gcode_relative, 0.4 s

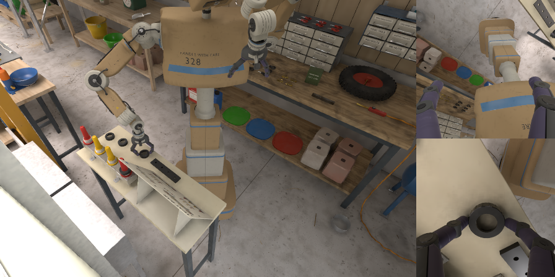R 218 -359 869, 0 0 -100, -18 98 0, 53, tips 0 -34 146, 0 36 147. L 290 154 1422, -27 1 -96, 0 -100 -1, 126, tips 0 75 146, 0 -74 147. Base. Camera 1129 -61 1962, -68 5 -73, 5 100 2

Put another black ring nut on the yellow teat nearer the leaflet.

T1 G91 G1 X0.1 Y-0.9 Z15.3 A0.1 B0.1 C12.2 S34.0
T1 M100 (thumb) 0.0 21.9 -7.1
T1 M100 (index) 0.0 -30.2 -9.9
